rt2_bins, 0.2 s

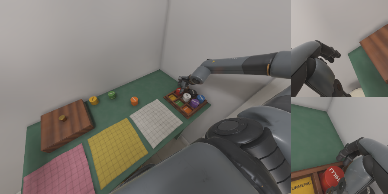R 481 -498 879, 7 10 -99, 81 -58 0, 63, tips 17 7 124, 27 86 125, 6 87 125, -13 40 66. L 420 438 1059, 0 -1 -100, -96 -26 0, 96, tips 17 13 122, 29 -106 123, 6 -107 125, -18 -107 121. Base. Head -26 49. Camera 120 -34 1378, 59 -29 -75, -44 -90 0

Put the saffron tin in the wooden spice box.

0 130 139 141 128 128 130 87 128 128 128 128 128 128 128 128 128 128 128 128 128 128 128 128 128 128 0 128 128 128 128 128 128 128 128 128 128 128 128 128 128 128 128 128
